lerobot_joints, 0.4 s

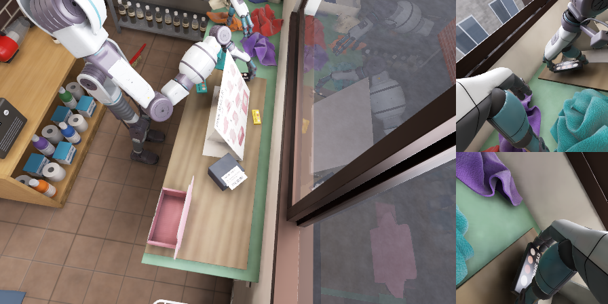R joints 40 5 -53 101 -9 -94 28, 616 114 882, 9 -31 -95, 96 29 -1, 111, tips 21 -7 154, 30 125 155, 6 124 155. L joints 12 47 4 118 64 -72 -17, 562 359 972, 7 -5 -100, -81 58 -9, 112, tips 21 8 153, 29 -124 155, 6 -124 154. Torso joints 550. Base. Camera 587 -882 1949, 3 44 -90, 98 15 11
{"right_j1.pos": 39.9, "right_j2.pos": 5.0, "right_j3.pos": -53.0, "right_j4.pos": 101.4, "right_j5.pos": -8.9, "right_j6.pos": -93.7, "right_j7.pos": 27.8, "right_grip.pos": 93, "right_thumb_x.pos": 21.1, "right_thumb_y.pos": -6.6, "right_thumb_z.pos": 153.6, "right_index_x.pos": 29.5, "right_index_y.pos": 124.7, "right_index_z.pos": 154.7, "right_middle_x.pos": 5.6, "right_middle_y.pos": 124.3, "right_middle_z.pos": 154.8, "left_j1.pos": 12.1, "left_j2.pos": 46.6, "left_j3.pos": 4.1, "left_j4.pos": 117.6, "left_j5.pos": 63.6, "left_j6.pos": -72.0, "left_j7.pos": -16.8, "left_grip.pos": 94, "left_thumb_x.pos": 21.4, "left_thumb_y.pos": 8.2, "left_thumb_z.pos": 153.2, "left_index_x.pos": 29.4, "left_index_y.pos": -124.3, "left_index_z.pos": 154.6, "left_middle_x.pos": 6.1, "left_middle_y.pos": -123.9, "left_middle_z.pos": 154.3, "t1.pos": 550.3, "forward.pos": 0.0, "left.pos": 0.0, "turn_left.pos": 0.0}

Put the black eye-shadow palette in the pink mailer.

{"right_j1.pos": 39.5, "right_j2.pos": 6.1, "right_j3.pos": -54.1, "right_j4.pos": 109.9, "right_j5.pos": -2.4, "right_j6.pos": -99.8, "right_j7.pos": 22.2, "right_grip.pos": 81, "right_thumb_x.pos": 21.8, "right_thumb_y.pos": 5.5, "right_thumb_z.pos": 155.7, "right_index_x.pos": 29.0, "right_index_y.pos": 115.2, "right_index_z.pos": 156.7, "right_middle_x.pos": 5.7, "right_middle_y.pos": 122.5, "right_middle_z.pos": 154.8, "left_j1.pos": 12.1, "left_j2.pos": 46.6, "left_j3.pos": 4.2, "left_j4.pos": 117.6, "left_j5.pos": 63.6, "left_j6.pos": -72.0, "left_j7.pos": -16.7, "left_grip.pos": 94, "left_thumb_x.pos": 21.3, "left_thumb_y.pos": 8.7, "left_thumb_z.pos": 153.3, "left_index_x.pos": 29.4, "left_index_y.pos": -124.4, "left_index_z.pos": 154.5, "left_middle_x.pos": 6.1, "left_middle_y.pos": -124.0, "left_middle_z.pos": 154.3, "t1.pos": 549.9, "forward.pos": 0.0, "left.pos": 0.0, "turn_left.pos": 0.0}
